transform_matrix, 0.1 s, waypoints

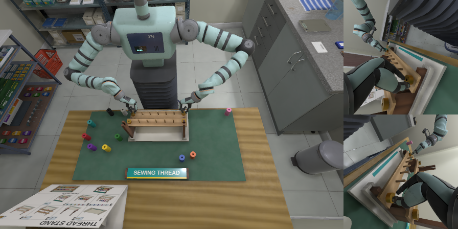R 371 -104 107, 43 -2 -90, 11 99 3, 2, tips 13 29 104, 13 50 105, 6 37 62. L 374 206 104, 40 -9 -91, 17 99 -3, 2, tips 14 -28 105, 13 -49 105, 6 -36 62. Base. Camera 830 178 913, -48 -5 -88, -1 100 -5
right matrix: -0.898 0.110 0.426 0.371 0.113 0.993 -0.018 -0.104 -0.425 0.031 -0.904 0.107; gripper: 0.002; thumb: 0.013 0.029 0.104; index: 0.013 0.050 0.105; middle: 0.006 0.037 0.062
left matrix: -0.900 0.170 0.401 0.374 0.144 0.985 -0.094 0.206 -0.411 -0.027 -0.911 0.104; gripper: 0.002; thumb: 0.014 -0.028 0.105; index: 0.013 -0.049 0.105; middle: 0.006 -0.036 0.062
base: 0.000 0.000 0.000

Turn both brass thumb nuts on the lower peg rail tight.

right matrix: -0.787 -0.516 0.339 0.375 -0.453 0.856 0.250 -0.107 -0.419 0.043 -0.907 0.107
left matrix: -0.790 -0.483 0.378 0.373 -0.455 0.875 0.168 0.201 -0.412 -0.039 -0.910 0.104; thumb: 0.013 -0.029 0.105; middle: 0.006 -0.037 0.062
